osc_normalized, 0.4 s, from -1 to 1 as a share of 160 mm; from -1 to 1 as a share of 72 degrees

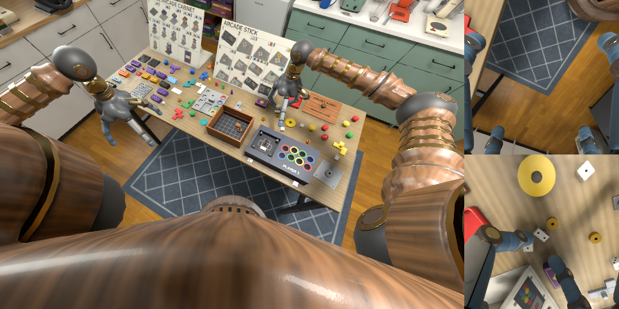R 704 -185 865, 0 0 -100, 5 100 0, 38, tips 0 -29 179, 146 0 157, 0 28 179, -146 0 157. L 416 456 969, 0 0 -100, -64 -77 0, 195, tips 0 110 179, 110 0 179, 0 -110 179, -110 0 179. Base. Camera 85 18 1524, 41 4 -91, 11 -99 1

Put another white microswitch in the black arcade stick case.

[0.000, -0.005, -0.083, 0.000, 0.000, 0.000, 0.61, 0.000, 0.000, 0.000, 0.000, 0.000, 0.000, 0.000, 0.000, 0.000, 0.000, 0.000, 0.000, 0.000, 0.000, 0.000, 0.000, 0.000, 0.000, -1.00, 0.000, 0.000, 0.000, 0.000, 0.000, 0.000, 0.000, 0.000, 0.000, 0.000, 0.000, 0.000, 0.000, 0.000, 0.000]
